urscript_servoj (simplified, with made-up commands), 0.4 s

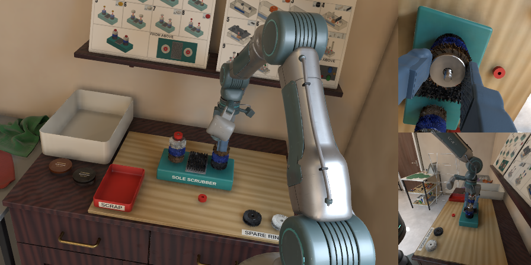R joints -12 42 90 2 53 -73, 606 130 159, -9 1 -100, -99 11 9, 38. Torso joints 330. Camera -409 270 855, 84 -5 -54, 1 -99 11
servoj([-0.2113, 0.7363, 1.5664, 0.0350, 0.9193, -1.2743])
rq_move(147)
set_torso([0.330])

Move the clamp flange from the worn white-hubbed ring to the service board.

servoj([-0.2105, 0.6954, 1.5516, 0.0348, 0.9786, -1.2732])
rq_move(175)
